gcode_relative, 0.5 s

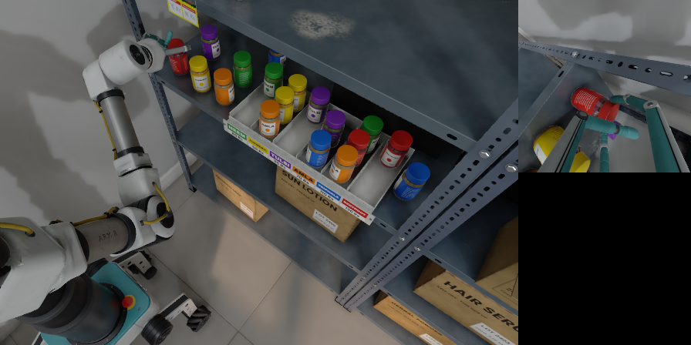R 678 225 878, 71 42 -56, 60 5 80, 65, tips 0 54 154, 18 8 201, -38 21 200. Base. Camera 183 -520 1573, 40 33 -85, 63 -77 0

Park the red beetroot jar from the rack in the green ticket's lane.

G91 G1 X-0.2 Y-0.2 Z9.9 A0.0 B0.0 C0.0 S50.4
M100 (index) -2.4 2.1 -0.5
M100 (middle) 1.1 1.8 -0.2
